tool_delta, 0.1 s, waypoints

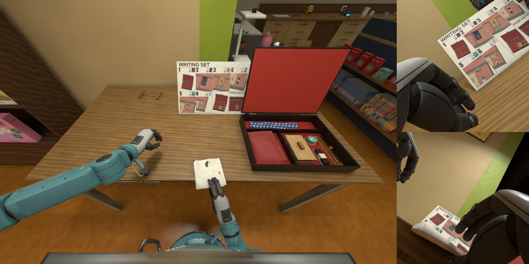R 52 556 192, -28 37 88, -4 -93 37, 35, tips 15 22 125, 21 72 125, 4 72 125. L -173 458 346, 25 85 46, -13 50 -85, 4, tips 15 -37 124, 21 -57 126, 4 -56 125. Base. Head 0 49. Camera 1364, 0 75 66, 100 0 0

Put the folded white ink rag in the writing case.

R496508512498501499499t500500500i500500500m500500500 L500500500501501501499t501501500i500500500m500499500 B500501500 E499500
